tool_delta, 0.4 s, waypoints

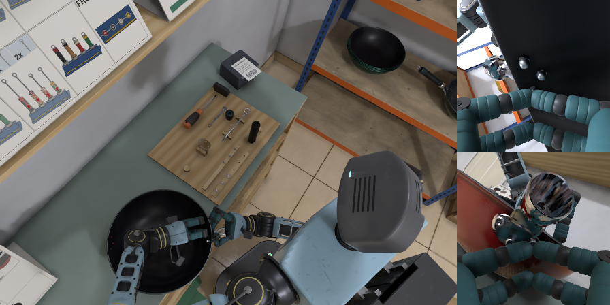R 15 1024 268, -93 -32 -15, 8 -59 80, 0, tips 19 -8 108, 19 7 108, -19 6 110, -19 -7 113. L 21 1004 273, 87 32 38, -41 89 21, 0, tips 19 4 106, 19 -6 108, -19 -5 107, -19 5 107. Base. Camera 1090, 8 88 46, 100 -9 0

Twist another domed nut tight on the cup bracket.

R500500501500500500500t500503499i500495497m500498499r500502499 L501490500519500560500t500500501i500504498m500502499r500498499 B500500500
